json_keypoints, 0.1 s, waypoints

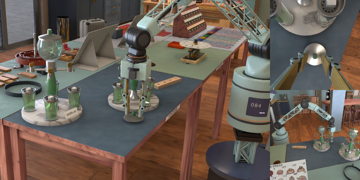R 677 -691 49, 0 0 -100, 19 98 0, 51. Camera 2210 -547 738, -93 -9 -36, -11 99 5
{"arm": {"points": [677.0, -691.0, 168.8, 670.0, -725.5, 48.8, 683.4, -656.2, 48.8]}}

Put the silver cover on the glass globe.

{"arm": {"points": [676.5, -690.6, 168.8, 673.0, -708.1, 48.9, 679.4, -674.2, 48.7]}}
